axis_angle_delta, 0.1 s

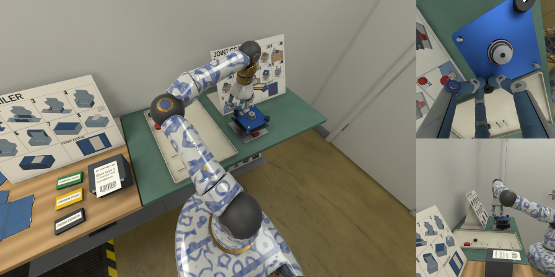R 433 -249 99, 0 -1 -100, -57 82 -1, 8, tips 0 -9 144, 11 8 145, -10 -8 140. Base. Camera 6 116 613, 54 -27 -80, -45 -89 0

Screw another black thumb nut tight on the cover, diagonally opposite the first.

position: 0.1 0.4 0.0; rotation: 0.78 0.40 0.48 0.3; gripper: 0.7; thumb: 0.0 -0.1 0.0; index: 0.0 0.1 0.0; middle: -0.1 0.0 0.0
base: 0.0 0.0 0.0
